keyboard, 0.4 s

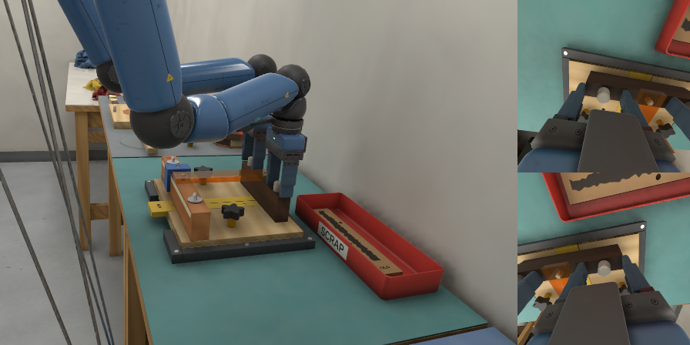R 80 350 923, 0 100 0, 36 0 -93, 66. L 18 349 1081, 0 100 0, 36 0 -93, 66. Base. Camera 1326, 3 33 94, 100 -10 0

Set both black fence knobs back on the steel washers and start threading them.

R> a11 r22 s9 q15 L> a22 r22 s1 q17
